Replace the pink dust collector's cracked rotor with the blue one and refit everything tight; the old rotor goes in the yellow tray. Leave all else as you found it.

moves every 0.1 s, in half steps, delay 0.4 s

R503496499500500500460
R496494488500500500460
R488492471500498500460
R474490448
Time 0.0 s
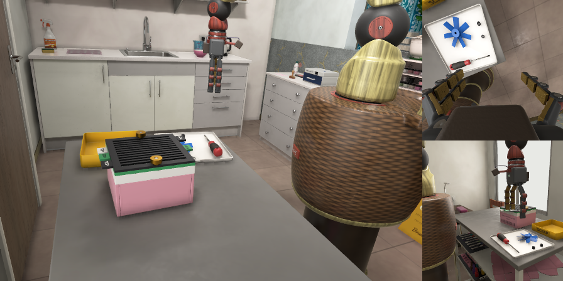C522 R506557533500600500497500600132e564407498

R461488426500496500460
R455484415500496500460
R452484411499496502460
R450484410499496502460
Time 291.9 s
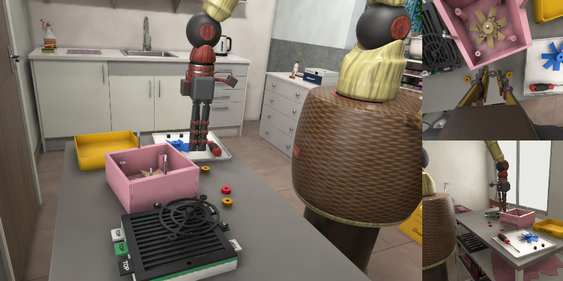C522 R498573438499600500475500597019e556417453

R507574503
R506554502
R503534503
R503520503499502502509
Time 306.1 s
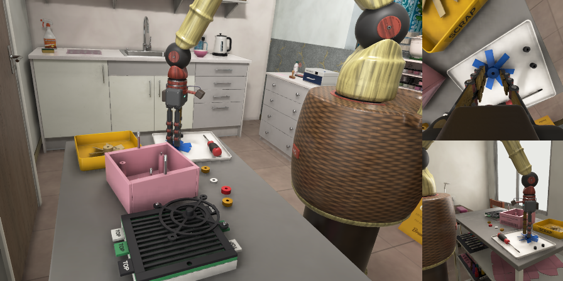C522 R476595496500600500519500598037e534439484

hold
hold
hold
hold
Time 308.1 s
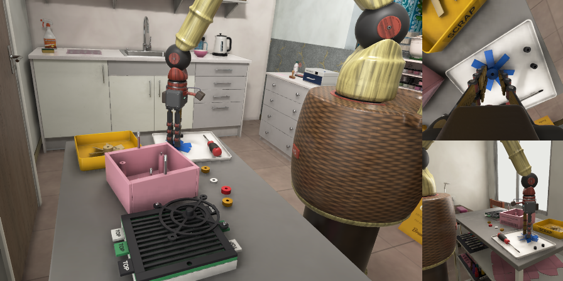C522 R476595496500600500519500598029e534439484

R503478499
R503454499500498500500
R502426501500492500500
R504410500498486499500
R500400494498482499500
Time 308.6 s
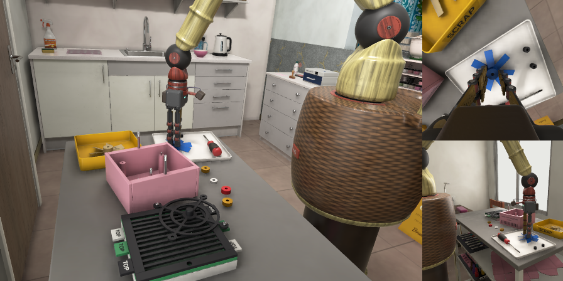C522 R476595496500600500519500598029e534439484

R501400487501480498500
R497410475501478498500
R497424460499478497500
R492442440498478499500
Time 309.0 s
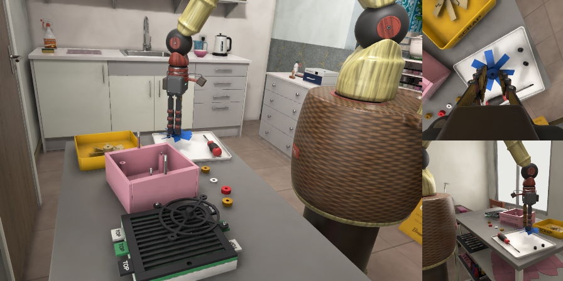C522 R476581496499600500513500599029e540429483

R491458423500478500500
R490476409500480500500
R489488400500480500500
R488496398498480499500
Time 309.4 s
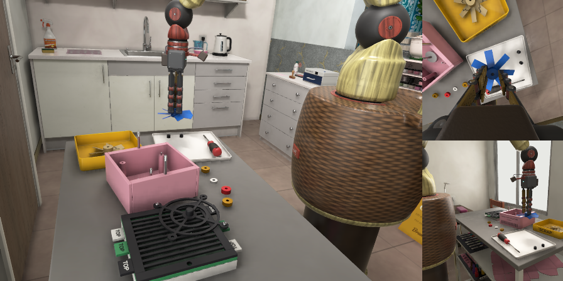C522 R475562491500600500498500600029e548418479

R486498397498480499500
R488498398497482501500
R488496398497482501500
R489496400497480501500
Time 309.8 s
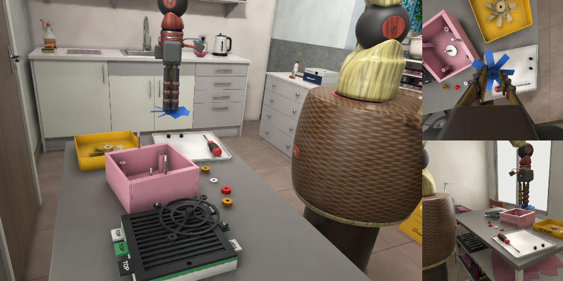C522 R473557472500600501482499598029e550415469

R489498405497482501500
R490500420497484501500
R492508440498486499500
R496522464498488499500
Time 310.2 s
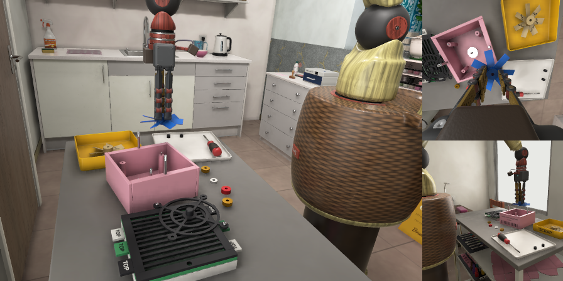C522 R470557449500600501468499595029e548417459

R499542480497488501500
R501562492499486502500
R503574499499484502500
R503566503499488502500
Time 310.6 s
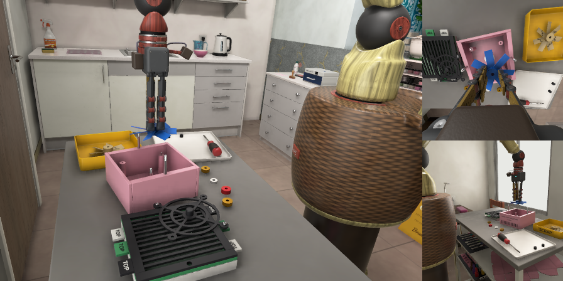C522 R468558430500600501456500590029e546420450

R503546503499492502500
R503522503
R504504502500498500500
hold
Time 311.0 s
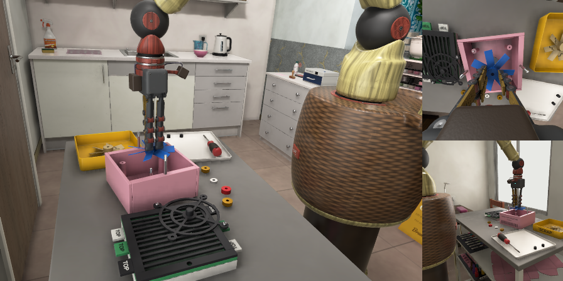C522 R467571427501600500447500585029e540428447

hold
R501496503
hold
hold
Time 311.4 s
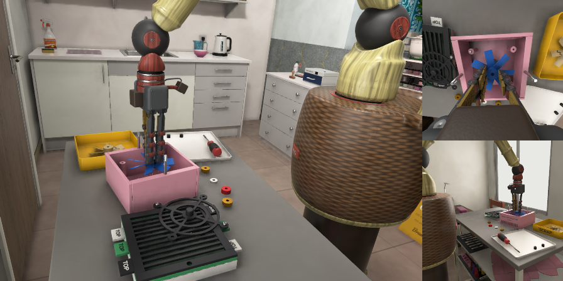C522 R467578427500600500444500583029e537432446

R502496505
hold
hold
hold
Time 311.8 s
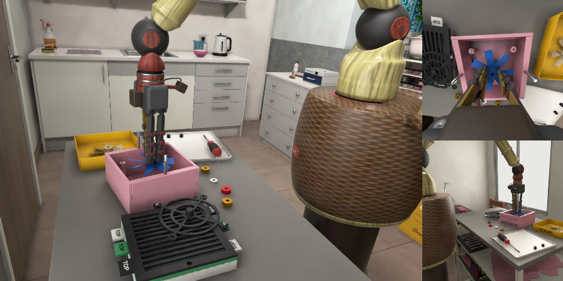C522 R467578427500600500443500582029e537432446

R501504503
R500510504
hold
R501498503
hold
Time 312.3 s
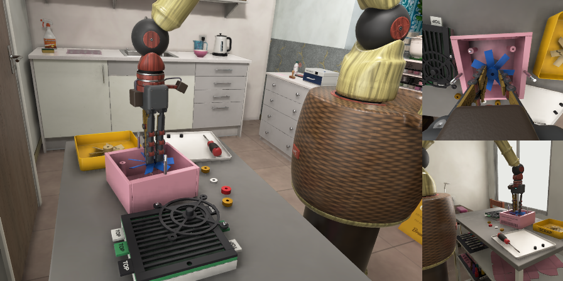C522 R467578428500600500444500583029e537432447

hold
hold
hold
R501500503
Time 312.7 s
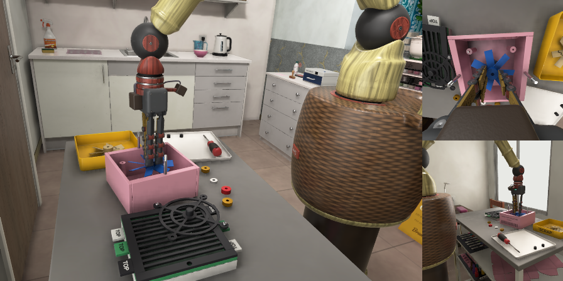C522 R467580428500600500443500583029e536433447

R501506503
R502508501
R502496501
R504496502
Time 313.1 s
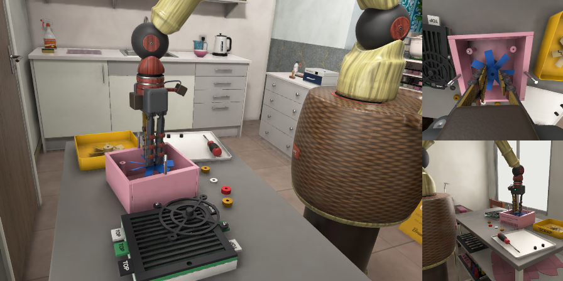C522 R467580428500600500443500582029e536433447

hold
hold
hold
hold
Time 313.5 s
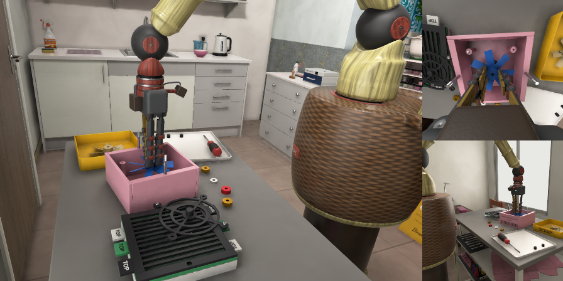C522 R467581428500600500444500583029e536434446

hold
hold
R504498502
R503498503
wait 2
R500498504
hold
R501498503
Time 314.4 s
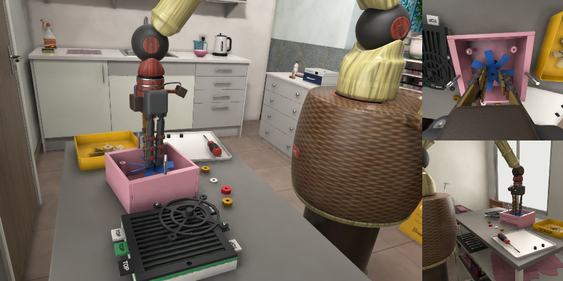C522 R467581428500600500443500582029e536434447

R502498501
hold
hold
R504498502
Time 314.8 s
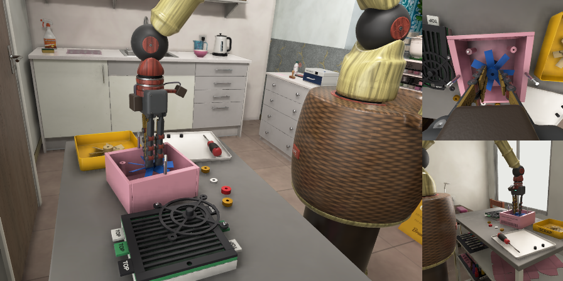C522 R467581428501600499443501582029e536434447

hold
R505498504
R503496503
hold
R501498503
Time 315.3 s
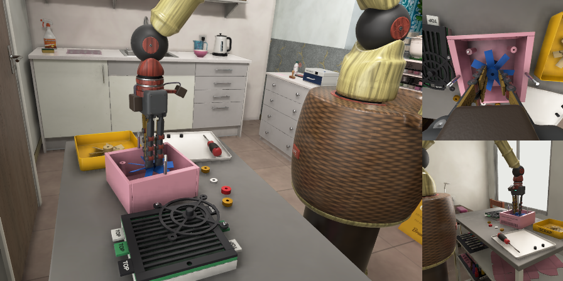C522 R467581428500600500444500583029e536434446

R501502503
R501506503
R503508503
R503508503
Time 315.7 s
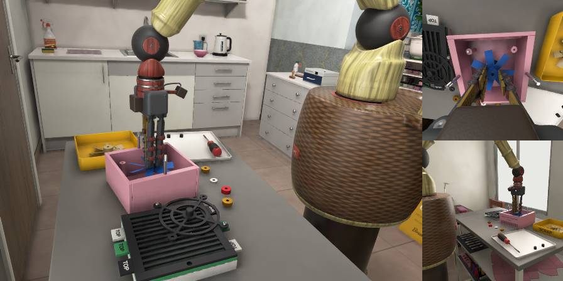C522 R467581428500600500443500583029e536434447

R503508503
R501506503
R503510503
R501496503
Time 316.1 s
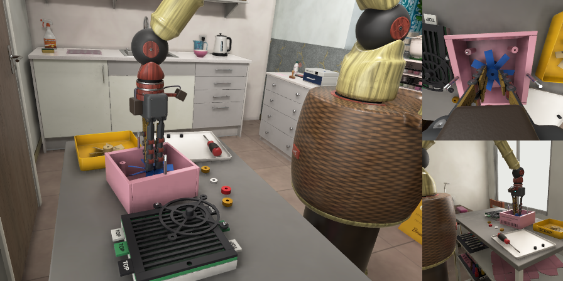C522 R467583428500600500443501582029e535435446

hold
hold
hold
hold
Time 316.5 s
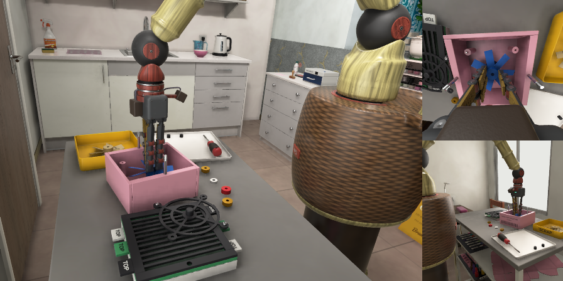C522 R467584428500600500443500582029e534436446

hold
R503496503
R505498504
hold
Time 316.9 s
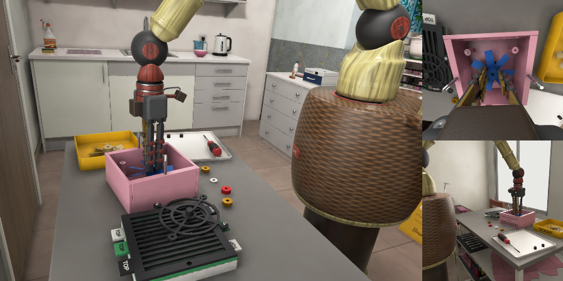C522 R467584428500600500443500583029e535436446

R504498506
hold
R501498507
R500500504
hold
R501500503
R502500501
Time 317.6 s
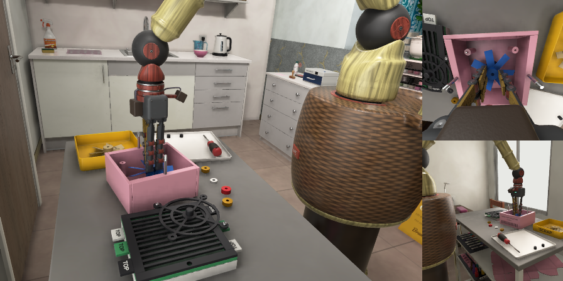C522 R467584428500600499443501582029e535435446

hold
R504500502
R506500502
hold
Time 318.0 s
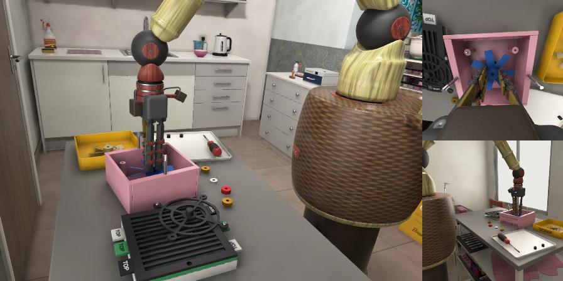C522 R467584428501600499443501582029e535436446

R505500504
hold
R503502503
R503506503
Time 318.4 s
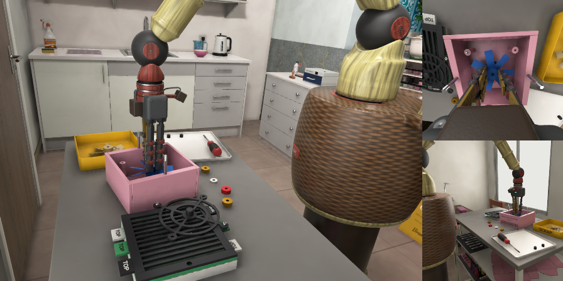C522 R467584428500600500444500583029e535436446

R503510503
R501496503
hold
hold
R503496503
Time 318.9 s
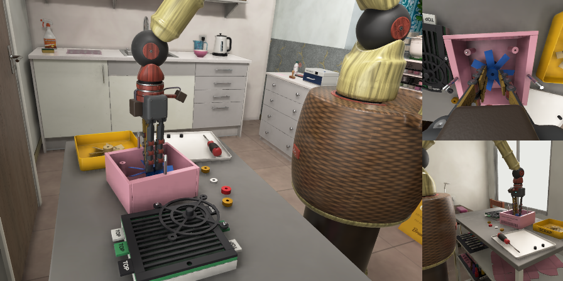C522 R467584428500600500443500582029e535436446

hold
hold
hold
R505498504
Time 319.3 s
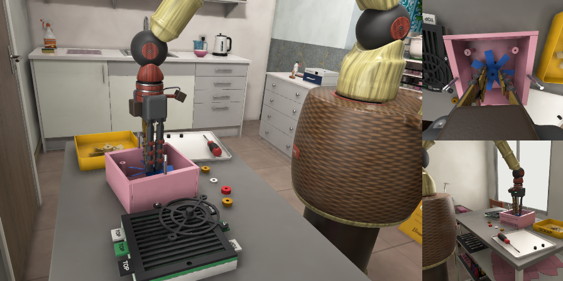C522 R467584428501600500443501582029e535436446

R507498505
R506498507
R503498508
R500498506
R498500506
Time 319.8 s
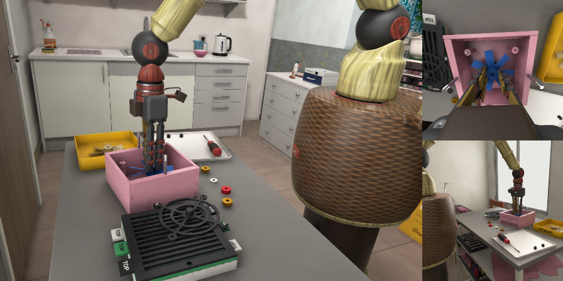C522 R467584428500600500443500582029e535436446

R498500504
R499500502
R500500500
R503500499
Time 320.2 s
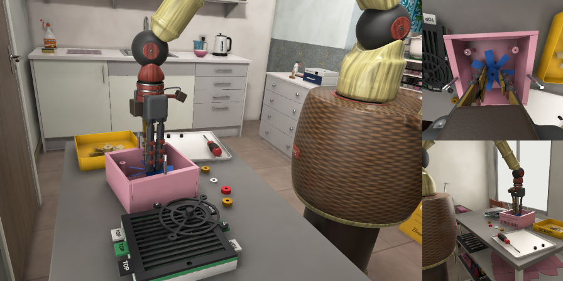C522 R467584428500600499443501582029e535436447

R504500500
R507500503
hold
R507500505
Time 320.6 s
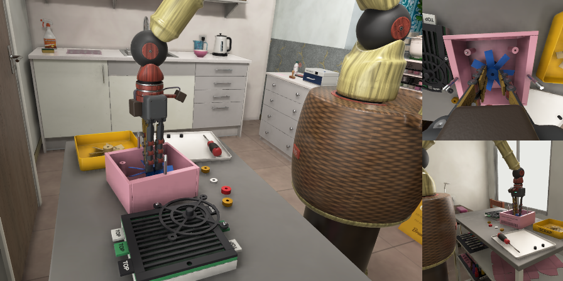C522 R467584428501600500444501583029e534436446

R503500503
hold
R501506503
R503510503
